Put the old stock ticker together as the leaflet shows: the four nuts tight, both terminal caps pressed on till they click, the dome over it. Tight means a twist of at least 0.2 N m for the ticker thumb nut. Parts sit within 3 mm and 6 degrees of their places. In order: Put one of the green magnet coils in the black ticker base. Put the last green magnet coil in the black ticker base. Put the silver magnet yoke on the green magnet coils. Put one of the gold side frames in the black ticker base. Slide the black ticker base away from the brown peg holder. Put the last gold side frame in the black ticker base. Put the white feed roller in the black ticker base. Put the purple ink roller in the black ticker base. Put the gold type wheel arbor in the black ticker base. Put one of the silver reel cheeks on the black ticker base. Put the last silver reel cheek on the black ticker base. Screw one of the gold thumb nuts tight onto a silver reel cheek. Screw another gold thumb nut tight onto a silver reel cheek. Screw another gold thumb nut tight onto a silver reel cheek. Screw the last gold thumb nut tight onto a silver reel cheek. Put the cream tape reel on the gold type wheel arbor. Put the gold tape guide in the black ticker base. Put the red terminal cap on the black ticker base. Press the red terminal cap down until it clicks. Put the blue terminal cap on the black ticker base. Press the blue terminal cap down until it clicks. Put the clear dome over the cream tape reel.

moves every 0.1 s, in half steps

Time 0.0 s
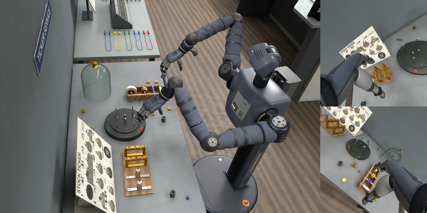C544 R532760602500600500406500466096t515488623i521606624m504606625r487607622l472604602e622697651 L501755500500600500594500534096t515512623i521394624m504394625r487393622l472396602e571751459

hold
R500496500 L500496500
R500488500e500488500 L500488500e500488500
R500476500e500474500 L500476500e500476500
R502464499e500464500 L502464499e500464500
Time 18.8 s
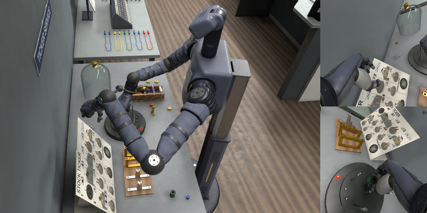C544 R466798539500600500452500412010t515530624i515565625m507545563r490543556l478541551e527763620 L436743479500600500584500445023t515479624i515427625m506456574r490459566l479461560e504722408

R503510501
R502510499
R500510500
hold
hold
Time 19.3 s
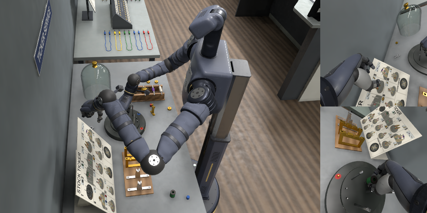C544 R467801539499600500452500413010t515530624i515565625m507545563r490543556l478541551e528764620 L436743479500600500584500445023t515479624i515427625m506456574r490459566l479461560e504722408

hold
R502510499 L504488499498502501500t500501500i500499500
R502522499 L511482496498504501500
R500530500 L535504484500510500500
R500530500 L561534469502516499500
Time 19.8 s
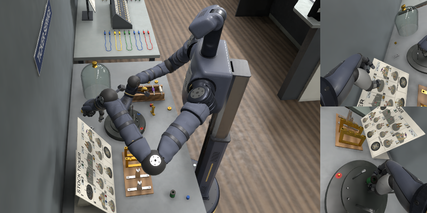C544 R466805539499600500452500413010t515530624i515565625m507545563r490543556l478541551e529765620 L440742478500600500581500442024t515480624i515426625m506456574r490459566l479461560e507721406

R502524499t500515496 L577550461500520500500
R502516499 L582552458500522500500
R500510500 L582554458499524498500
R501508502t500512497i502489497 L581554461499524498500
Rt500504499i501496499 L581556461502524499500
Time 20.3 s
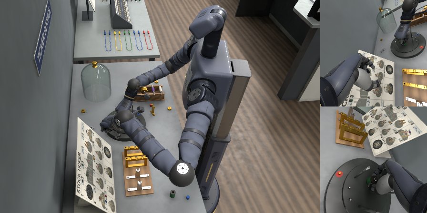C544 R467810539499600500452500412010t515529624i515565625m507545563r490543556l478541551e530766619 L462756467500600499567500426024t515480624i515426625m506456574r490459566l479461560e532712391

R500498500t500499500i500501500 L581556461502522499500
R500484500t501498500i500502500 L581554459500522500500
R500466500t501500500i500499500 L581554459499524498500
R499440503t500499500i500501500 L581554459499524498500
R499418503t500493500i500505500m500500502r500499501l500499501e480488504 L581556459500522500500
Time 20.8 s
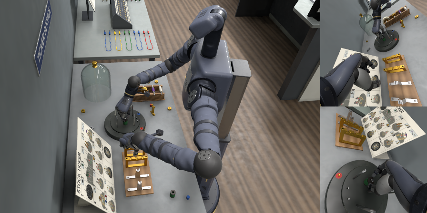C544 R467802539499600500452500412013t515528624i515567625m507545563r490543556l478541551e529764620 L484771455500600500549500413024t515480624i515426625m506456574r490459566l479461560e549689388

R501402502m500499506r500499502 L581556459500522500500e530460505
R507398508500502500500m500498507r500498506l500499504 L583554460500524500500
R522414534500512500500i500502500m500499507r500499504 L582554458500524500500
R541442559499520498500t500499500m500500505l501499506 L582554458500524500500
R553480578499526498500m500501504r500498503 L582554463500524500500
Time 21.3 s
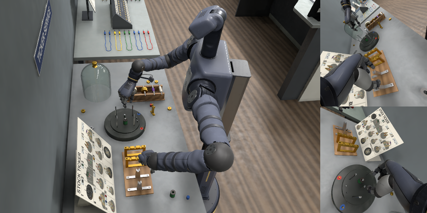C544 R470780544499600500446499416022t515521624i515573625m507543571r490541561l478540555e528759627 L504785445500600500532500405024t515480624i515426625m506456574r490459566l479461560e556682389

R557510589499530498500r500498503l501499504 L582554463499524498500
R560526590499530498500r500499503 L583554460499526498500
R559528588502530499500 L581554459500526500500
R557528587502532499500r500501501 L577556461500522500500
R557528587500532500500r500501501 L568556466500520500500
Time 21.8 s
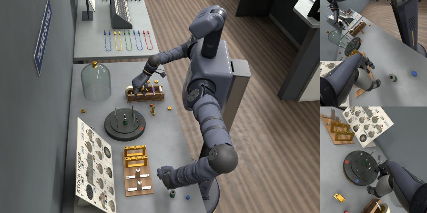C544 R487784571499600500423499437023t515521624i515573625m507544574r490539565l479539559e556749647 L529802433500600500509500400024t515480624i515426625m506456574r490459566l479461560e560685389

R559528588500530500500r500501501 L543550478498514501500
R556526585502528499500r500500501e568376561 L518540491
R541520563501522497500r500500501e529388546 L506522498499502498500
R527514541499514498500e505414528 L499508498
R519510531500510500500e493428520
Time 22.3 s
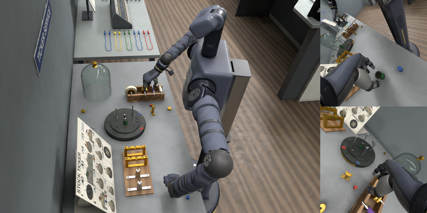C544 R499790589499600500411499455023t515521624i515573625m507544574r490540566l479539559e571721661 L535810430500600500502500400024t515480624i515426625m506456574r490459566l479461560e557690388

R520508529502510499500e483432517
R521510537504512499500e456408520
R522510532500512500500e418386516
R526512533497512499500e411390503
R529514540499514498500e439422494
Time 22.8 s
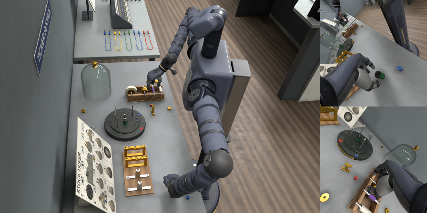C544 R506793598500600500406500465023t515521624i515573625m507544574r490540566l479539559e556695665 L535811430500600500502500400024t515480624i515426625m506456574r490459566l479461560e557690388

R530512548500518500500e471448492
R535514555500520500500e497460497
R542518563500522500500
R542518561500522500500
R529512545499516498500
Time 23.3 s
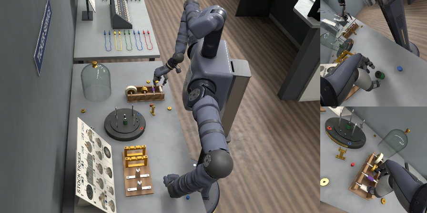C544 R516797613499600500401499483023t515521624i515573625m507544574r490540566l479539559e554684663 L535811430500600500502500400024t515480624i515426625m506456574r490459566l479461560e557690388

R516508524499508498500
R506504510
R503500503502502499500
hold
R500500500500500500500
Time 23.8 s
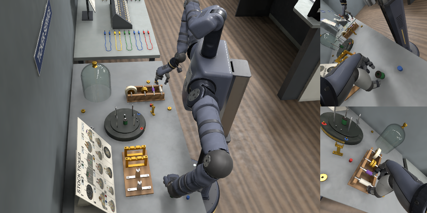C544 R518798617500600500401500487023t515521624i515573625m507544574r490540566l479539559e554683663 L535811430500600500502500400024t515480624i515426625m506456574r490459566l479461560e557690388

hold
hold
L501518502
L500536504
L499538503
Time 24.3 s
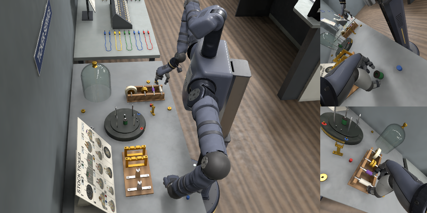C544 R518798617500600500401500487023t515521624i515573625m507544574r490540566l479539559e554683663 L535815430500600500502500400024t515480624i515426625m506456574r490459566l479461560e554694387

L500530500
L500516500
R500500500
hold
Lt500496500i500504500
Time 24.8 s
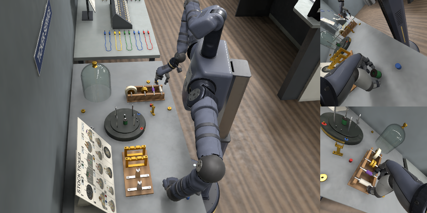C544 R518798617500600500401500487023t515521624i515573625m507544574r490540566l479539559e554683663 L535819430500600500502500400024t515480624i515426625m506456574r490459566l479461560e552697387

Lt500488500i500512500
Lt500488500i500512500
Lt500498499i500503499
Lt500494498i501507498m500500498r500500498l500500498
Lt501487496i502513496m500500497r500500497
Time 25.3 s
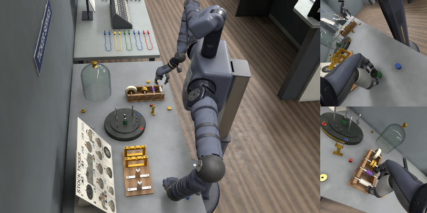C544 R518798617500600500401500487023t515521624i515573625m507544574r490540566l479539559e554683663 L535819430500600500502500400012t515473624i515435625m506456574r490459566l479461559e552697387

Lt501483495i502515495m500500497l501500497
L500500500m500500497r500500497
Lt502484495i502515495m500500497r500500497l501499497
Lt502484496m500500497
Lm500500497r500500497l500500498
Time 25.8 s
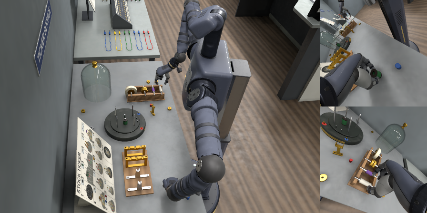C544 R518798617500600500401500487023t515521624i515573625m507544574r490540566l479539559e554683663 L535819430500600500502500400010t515471624i515436625m506456569r490459561l479460555e552697387

Lm500500497l500500498
Lm500500497r500500497l500500498
L500496500
L500482500m500500497r499499498l500499498
L499464503
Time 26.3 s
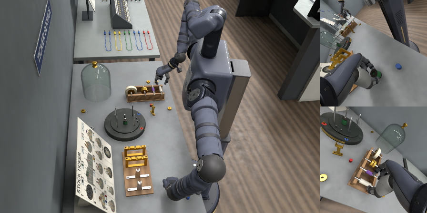C544 R518798617500600500401500487023t515521624i515573625m507544574r490540566l479539559e554683663 L535817430500600500502500400010t515471624i515436625m506456565r490459558l479460552e553696387

L493442514501496502500
L482430531501490502500m500499499r500499499l500499499
L467444556500482500500
L453466577499476498500
L455480572500478500500
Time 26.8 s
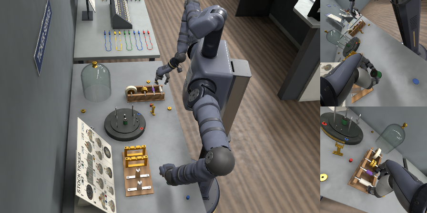C544 R519798617500600500401500487023t515521624i515573625m507544574r490540566l479539559e554683663 L528803442500600499514499401010t515471624i515436625m506455562r490458556l478458551e556688388

L464486555500482500500
L469486547500484500500
L474486547502486499500t503484495r500499499
L477488544502488499500e470508499
L478490537500490500500e477514501
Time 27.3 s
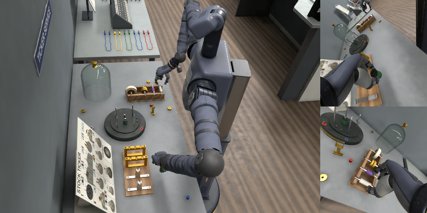C544 R518798617500600500401500487023t515521624i515573625m507544574r490540566l479539559e554683663 L520799455500600500528500404010t515471624i515436625m506455562r490457556l478458551e548690388

L481492533500490500500e493520499
L478490532501488502500
L480490532501488502500
L474488543500486500500
L460484566499480498500
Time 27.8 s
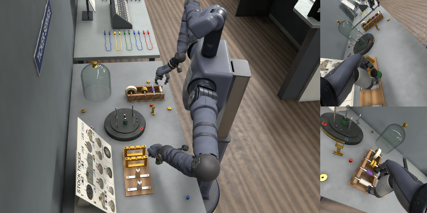C544 R518798617500600500401500487023t515521624i515573625m507544574r490540566l479539559e554683663 L514797465500600500538500408010t516471624i515436625m506455562r490457556l478458551e547698388

L447478584500474500500
L443474590501472502500
L441474590501472502500
L443474590500472500500
L446474591500472500500
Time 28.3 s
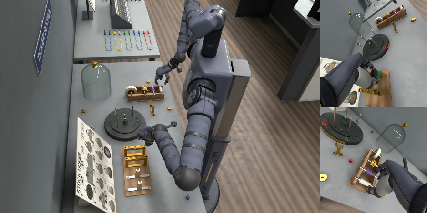C544 R518798617500600500401500487023t515521624i515573625m507544574r490540566l479539559e554683663 L499791490500600500560500420010t516471624i515436625m506455562r490457556l478458551e534725394

L446474591500472500500
L444474591500472500500
L444476591498472501500
L444476591499472503500
L446474591501474502500
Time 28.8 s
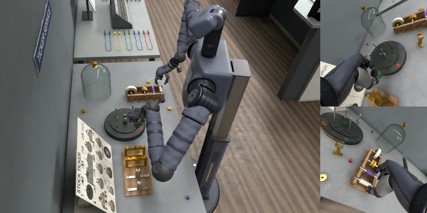C544 R518798617500600500401500487023t515521624i515573625m507544574r490540566l479539559e554683663 L483784515500600500579500439010t516471624i515436625m506455562r490457556l478458551e515752421

L446476591500474500500t500484495
L446478591500472500500e433524624
L446490591500472500500e438506615
L447512588500474500500e458504605
L456540574501478502500e485510581
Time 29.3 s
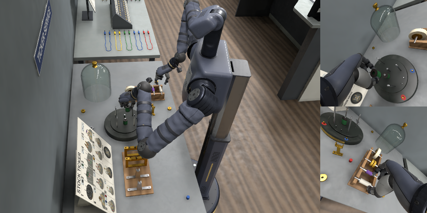C544 R518798617500600500401500487023t515521624i515573625m507544574r490540566l479539559e554683663 L470780538501600500591499459010t514471624i515436625m506455562r490457556l478458551e499758454

L473568545501486502500
L487576522501494502500
L496560506501498502500
L501536497
L501516497
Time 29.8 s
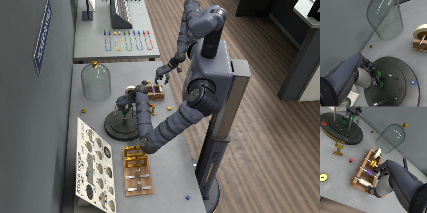C544 R518798617500600500401500487023t515521624i515573625m507544574r490540566l479539559e554683663 L464796547500600500595500468010t514471624i515436625m506455562r490457556l478458551e502762460

Lt503484495
hold
hold
L501502497
L501506497502500499500
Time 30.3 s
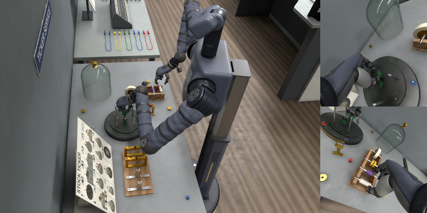C544 R518798617500600500401500487023t515521624i515573625m507544574r490540566l479539559e554683663 L464797547500600500595500468010t515471624i515436625m506455562r490457556l478458551e503763460

L500510500
L500512500502500499500
L502510499
L500510500
L500508500
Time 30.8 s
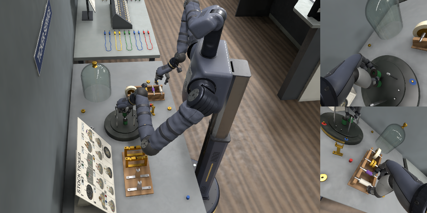C544 R518798617500600500401500487023t515521624i515573625m507544574r490540566l479539559e554683663 L464800547500600502595500468010t515471624i515436625m506455562r490457556l478458551e504763459

hold
hold
hold
R500484500
R500466500
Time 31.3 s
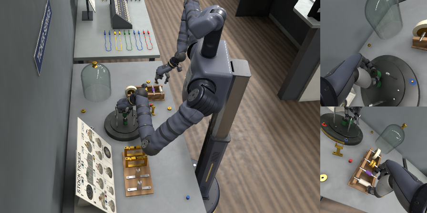C544 R518796617500600500401500487023t515521624i515573625m507544574r490540566l479539559e554682663 L464801547500600502595500468010t515471624i515436625m506455562r490457556l478458551e504764459

R499442498
R500430500e477412468
R501454502
R500486500
R501500502
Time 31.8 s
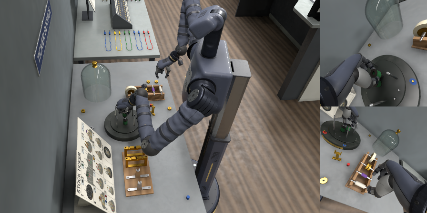C544 R518785617500600500401500487023t515521624i515573625m507544574r490540566l479539559e550666658 L464801547500600502595500468010t515471624i515436625m506455562r490457556l478458551e504764459

hold
hold
hold
hold
hold
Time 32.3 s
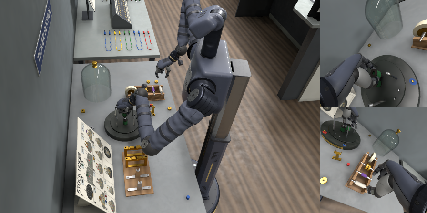C544 R518785617500600500401500487023t515521624i515573625m507544574r490540566l479539559e550666658 L464801547500600502595500468010t515471624i515436625m506455562r490457556l478458551e504764459

R498500501
R494500500501500502500
R486500501504500505500
R473500502507500506500
R461502505507500508500
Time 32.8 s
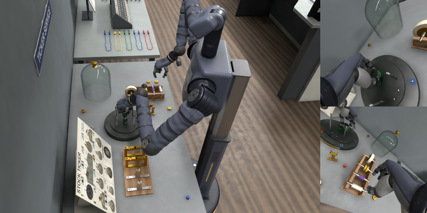C544 R513785618497600503401497487023t515521624i515573625m507544574r490540566l479539559e550668658 L464801547500600502595500468010t515471624i515436625m506455562r490457556l478458551e504764459

R451500507511500511500e508526510
R444498510513500512500e512530513
R437494510514502514500e510534513
R432492514516504513500e509540512
R431488517519506510500e511544511
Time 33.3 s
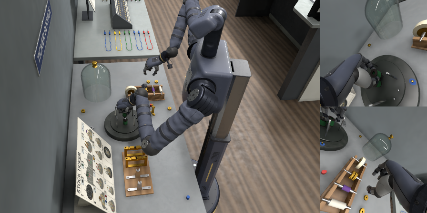C544 R496784622486598517401488488023t515521624i515573625m507544574r490540566l479539559e552676662 L464801547500600502595500468010t515471624i515436625m506455562r490457556l478458551e504764459

R432484519518508508500e515550511
R433480520517510504500e515552511
R440476522517512500500e515552511
R450472525516510496500e520556507
R458470523510508492500e524552506
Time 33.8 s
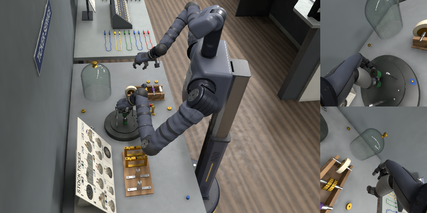C544 R480777629489594532401490496023t515521624i515573625m507544574r490540566l479539559e556690664 L464801547500600502595500468010t515471624i515436625m506455562r490457556l478458551e504764459

R465466520506508487500e522554506
R477464518501506482500e527554502
R487464516496500480500e526554500
R494460513491494482500e531554496
R504458509487490484500e532552494
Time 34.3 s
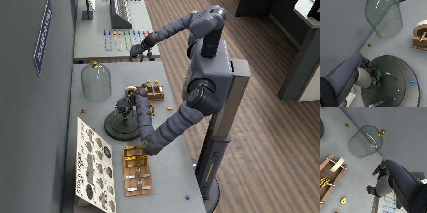C544 R476768633505596529400507496023t515521624i515573625m507544574r490540566l479539559e563705665 L464801547500600502595500468010t515471624i515436625m506455562r490457556l478458551e504763459

R511456506485486484500
R512452502482482488500
R513452501480480493500
R516452502481478497500e526534490
R520452501482476499500e522524491
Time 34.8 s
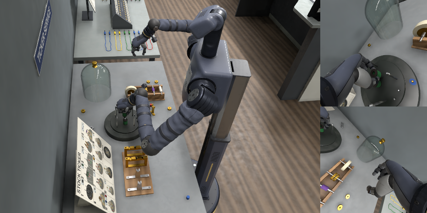C544 R480756633509599515403512478023t515521624i515573625m507544574r490540566l479539559e572717662 L464801547500600502595500468010t515471624i515436625m506455562r490457556l478458551e504764459

R522454502484478502500e524524490
R520458503485480506500e522524489
R518462501487480505500e516520491 Lt501483495i502514496
R516470502490484506500e514514492
R512476502491488506500
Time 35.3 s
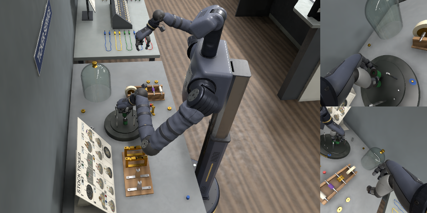C544 R485744633501600502409502458023t515521624i515573625m507544574r490540566l479539559e577723659 L464801547500600502595500468010t515470624i515435625m506455562r490457556l478458551e504763459

R509484501495492504500
R504490500497496503500
hold
hold
L500510500
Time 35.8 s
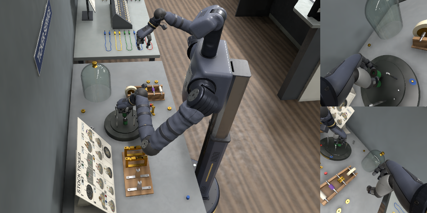C544 R486743633500600500410500456023t515521624i515573625m507544574r490540566l479539559e578725658 L464801547500600502595500468010t515470624i515435625m506455562r490457556l478458551e504764459

L500522500
L500530500
L500532500
L499526498
L500516500
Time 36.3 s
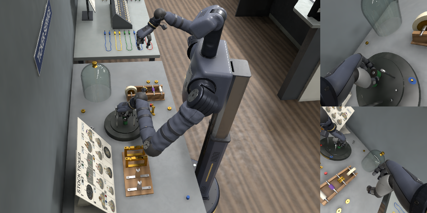C544 R486743633500600500410500456023t515521624i515573625m507544574r490540566l479539559e578725658 L464808547500600502595500468010t515470624i515435625m506455562r490457556l478458551e506765459

L500510500e497498499
L500508500t501488497i502512497
Lt501496499i501504499
Lt500501500i500499500
Lt500502500i500498500
Lt500503500i500497500
Lt500504500i500496500
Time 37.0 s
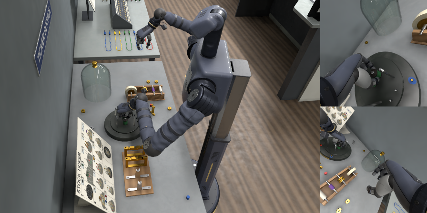C544 R486743633500600500410500456023t515521624i515573625m507544574r490540566l479539559e578725658 L464810547500600502595500468013t514472624i515433625m506455562r490457556l478458551e506765459

Lt500505500i500496500m500501505r500500503l500502504
Li500497500m500501506r500501503l500501503
Lm500500507r500502507l501502506
Lm500500506r500501503l501501503
L500498500m500500505l500500503
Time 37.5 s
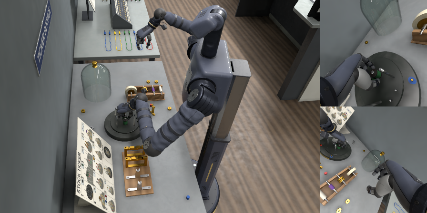C544 R486743633500600500410500456023t515521624i515573625m507544574r490540566l479539559e578725658 L464810547500600502595500468020t514477624i515429625m507456570r490459562l479461556e506765459

L500486500m500500502r500500502l500500502
L500470500t501501500m500500502r500500503l500501502
L500448500r500500502l501501502
L499430498r500500502
L500426500e475482503
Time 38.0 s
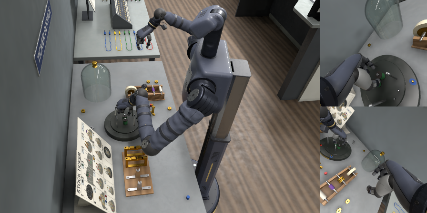C544 R486743633500600500410500456023t515521624i515573625m507544574r490540566l479539559e578725658 L464799547500600502595500468021t515478624i515428625m507456574r490459564l479461559e504763459

L500432500e474480506
L500450500r500501501
L500470500
L500486500
hold
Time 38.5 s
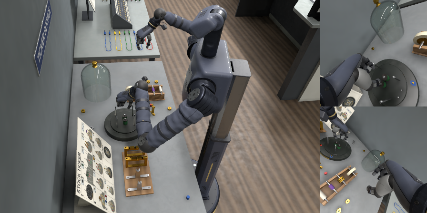C544 R486743633500600500410500456023t515521624i515573625m507544574r490540566l479539559e578725658 L464787547500600502595500468021t515478624i515428625m507456574r490460566l479461559e500760460

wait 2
Lt500501501i500498501
Lt499508502i499490502
Lt499520502i499478501
Lt500526500i500475499
Lt501525497i501477496
